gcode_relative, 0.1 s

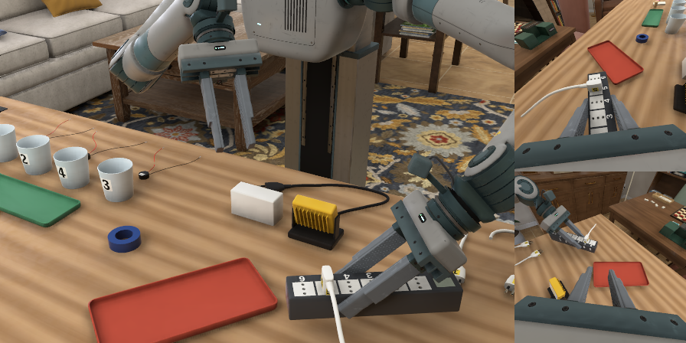R 649 270 221, 44 55 -71, 78 -63 0, 38. L 704 508 72, 47 -56 -68, -77 -64 0, 50. Camera 1270 784 605, -70 -53 -48, -60 80 -1

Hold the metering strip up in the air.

T2 G91 G1 X-2.9 Y-10.8 Z13.2 A0.0 B0.0 C0.8 S39.4
